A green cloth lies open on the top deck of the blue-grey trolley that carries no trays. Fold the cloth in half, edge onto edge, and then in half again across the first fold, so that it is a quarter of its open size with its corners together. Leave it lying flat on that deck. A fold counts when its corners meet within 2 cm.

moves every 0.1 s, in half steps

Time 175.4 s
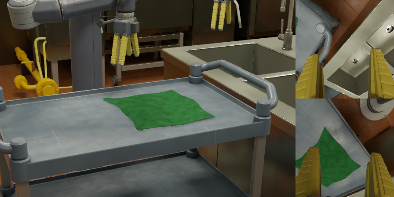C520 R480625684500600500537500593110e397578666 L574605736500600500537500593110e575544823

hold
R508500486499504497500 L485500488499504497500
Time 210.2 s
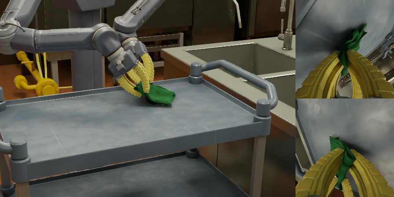C520 R496648660561579493421561507003e378602678 L498646677536573441586450491004e525557769

R451528505499500485500e429508524 L451530505500500489500e453524478
R460522504499500487527 L460524504499500491526e469540490
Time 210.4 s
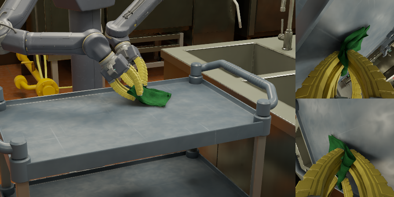C520 R491651660565576493424565506003e370603680 L493649678539571441584447491004e520559766

R480512503 L480512503e489534500
R497500501 L497500501e501512503
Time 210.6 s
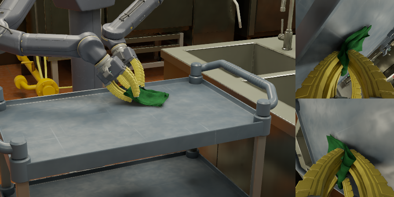C520 R489652661566574493426567506003e366603682 L491650678539570441583446491008e518563766

R509492499 L511494500
R511490500 L511492498
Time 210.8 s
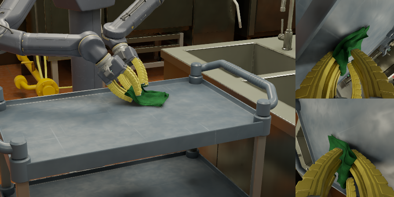C520 R490651660566574493426567506017e366603681 L492649678539570441583446491031e519563767

R509494499 L509494499
hold
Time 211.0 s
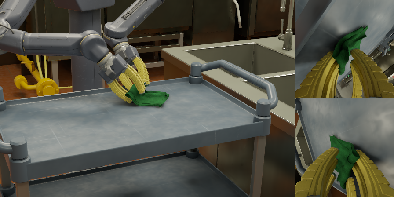C520 R491650660566574493426567506031e367603681 L493649678539570441584446491031e520563767

hold
hold
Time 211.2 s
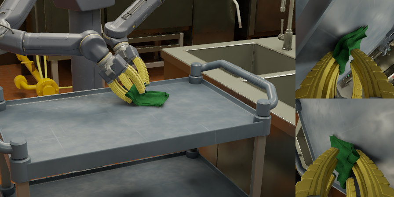C520 R491650660566575493426567506031e367603681 L493649678539570441584446491031e520562767

hold
hold
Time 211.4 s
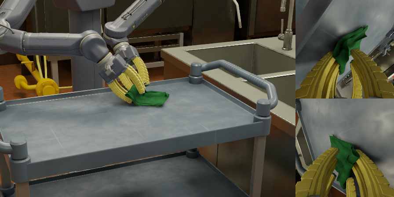C520 R491650660566575493426567506031e367603681 L493649678539570441584446491031e520562767

R473494503501500509500 L471492504502500507500
R445484504502500518500 L443480508503500514500
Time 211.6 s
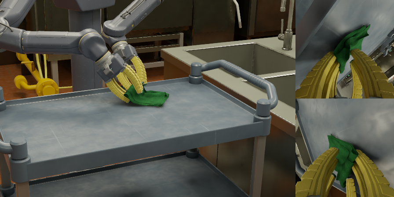C520 R487649661563577493423563506031e366601681 L489647678537572441586449491031e520562767

R431464506503500525500 L430460516503500520500
R431446506505500532540 L429442522501500524540e514472503
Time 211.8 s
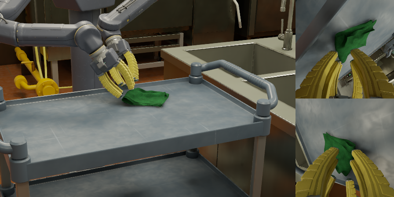C520 R480645661555583494417555507031e362594678 L481642681531575442589456491031e519559766

R435428503504498534540 L440424535503500527540e530462512
R442416499503498536540 L451414543503500527540e542454518
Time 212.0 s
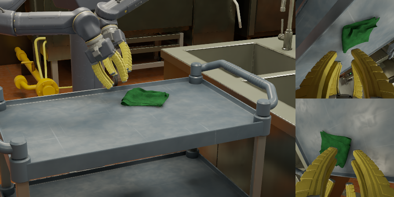C520 R472636662544590495411544508043e361586675 L474633685523579443593465490040e522555767

R455412495505500536540 L464412548503500527540e548456525
R464412495506500534540 L474418552503500525540e551462528
